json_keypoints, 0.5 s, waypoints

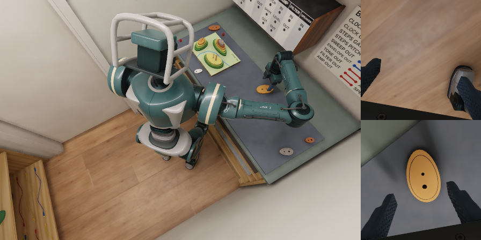R 390 -449 873, 0 1 -100, -88 -47 -1, 72. L 153 362 340, 0 1 -100, 0 -100 -1, 110. Base. Camera -304 -264 1773, 33 21 -92, 36 -93 -8
{"right": {"points": [389.7, -449.9, 993.2, 430.6, -427.3, 873.5, 349.3, -470.9, 873.0]}, "left": {"points": [152.4, 361.6, 459.6, 152.9, 297.4, 339.3, 152.9, 427.4, 340.0]}, "base": [0.0, 0.0, 0.000]}

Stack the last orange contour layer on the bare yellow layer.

{"right": {"points": [387.5, -454.9, 991.6, 428.4, -435.0, 871.4, 345.5, -475.4, 871.8]}, "left": {"points": [152.5, 361.7, 459.6, 152.9, 297.4, 339.2, 152.9, 427.4, 340.0]}, "base": [0.1, 0.1, 0.000]}
